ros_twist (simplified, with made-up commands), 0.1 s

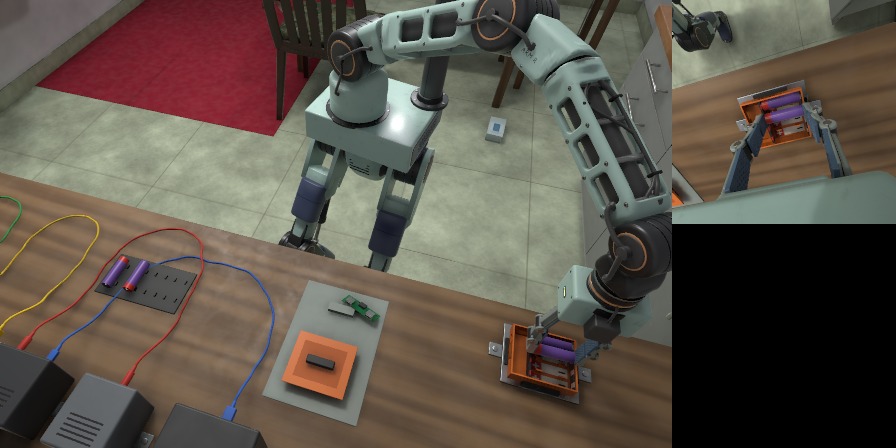R 372 545 898, 0 1 -100, -20 98 1, 64. Base. Camera 807 365 1582, -55 -30 -78, -48 88 1

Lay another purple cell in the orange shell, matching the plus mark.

twist: {linear: {x: -0.001, y: 0.000, z: 0.005}, angular: {x: 0.00, y: 0.00, z: 0.00}}
gripper: {position: 0.074}
cmd_vel: {linear: {x: 0.000, y: 0.000}, angular: {z: 0.00}}
